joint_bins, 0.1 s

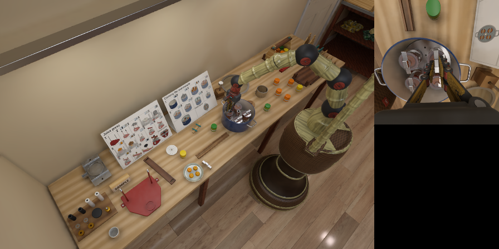R joints -27 20 34 85 0 41 121, 559 269 122, 0 1 -100, 100 -8 0, 13. Torso joints 246. Base. Camera 12 1230 1435, 41 -40 -82, -69 -72 0

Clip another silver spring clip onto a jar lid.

128 128 128 128 128 128 128 0 128 128 128 128
